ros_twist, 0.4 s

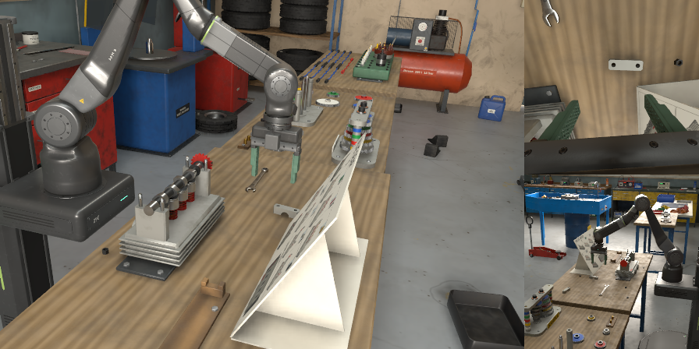R 588 64 941, -1 0 -100, 100 -4 0, 88. Base. Camera 840 -980 1400, -24 89 -40, 96 28 5

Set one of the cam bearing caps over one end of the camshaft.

twist: {linear: {x: 0.074, y: 0.068, z: -0.118}, angular: {x: -0.01, y: -0.01, z: -0.02}}
gripper: {position: 0.088}
cmd_vel: {linear: {x: 0.000, y: 0.000}, angular: {z: 0.000}}
